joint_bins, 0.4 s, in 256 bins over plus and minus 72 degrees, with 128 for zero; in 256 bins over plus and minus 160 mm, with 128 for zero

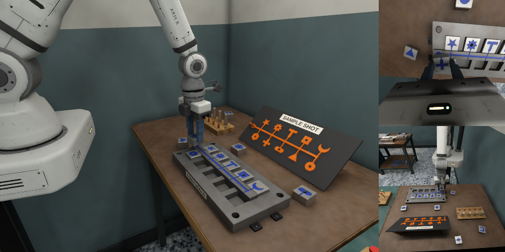R joints -7 35 122 1 23 -17, 497 59 91, 1 1 -100, 39 -92 -1, 39. Torso joints 584. Base. Camera 352 -566 400, 18 90 -40, 98 -22 -4

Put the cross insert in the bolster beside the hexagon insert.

144 129 129 126 126 127 0 128 128 128 128
